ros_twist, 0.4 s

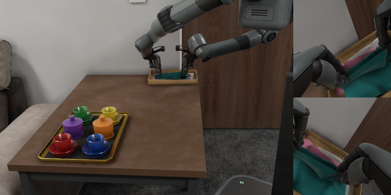R 500 -120 48, 19 6 -98, 57 -82 6, 0, tips 16 40 124, 24 52 125, 6 49 125, -14 43 57. L 615 -49 47, -14 -14 -98, -45 89 -6, 0, tips 17 -38 124, 24 -50 125, 6 -48 125, -14 -43 56. Base. Camera -338 1290 584, 57 -73 -38, -80 -60 -4

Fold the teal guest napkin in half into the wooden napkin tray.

right_twist: {linear: {x: -0.007, y: 0.012, z: -0.024}, angular: {x: 0.01, y: 0.06, z: 0.00}}
right_gripper: {position: 0.000}
right_thumb: {thumb_x: 0.000, thumb_y: 0.000, thumb_z: 0.000}
right_index: {index_x: 0.000, index_y: 0.000, index_z: 0.000}
right_middle: {middle_x: 0.000, middle_y: 0.000, middle_z: 0.000}
right_ring: {ring_x: 0.000, ring_y: 0.000, ring_z: 0.000}
left_twist: {linear: {x: -0.007, y: 0.012, z: -0.024}, angular: {x: 0.05, y: -0.02, z: 0.00}}
left_gripper: {position: 0.000}
left_thumb: {thumb_x: 0.000, thumb_y: 0.000, thumb_z: 0.000}
left_index: {index_x: 0.000, index_y: 0.000, index_z: 0.000}
left_middle: {middle_x: 0.000, middle_y: 0.000, middle_z: 0.000}
left_ring: {ring_x: 0.000, ring_y: 0.000, ring_z: 0.000}
cmd_vel: {linear: {x: 0.000, y: 0.000}, angular: {z: 0.000}}
